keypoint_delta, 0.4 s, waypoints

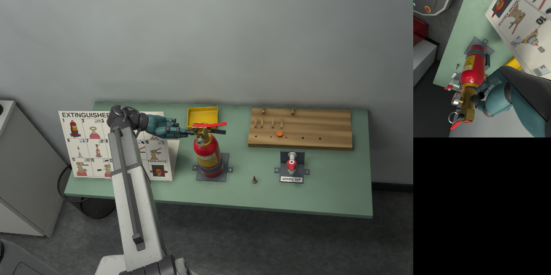R -281 1289 873, 99 0 -13, 4 95 31, 12, tips 15 35 122, 24 62 123, 7 61 123, -9 32 78, -18 32 70. Base. Camera 1557, -13 83 54, 99 15 0

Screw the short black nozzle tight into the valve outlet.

R500500501500512499499488497t502514495i498494499m500491496r500499496l502499496 B500500500
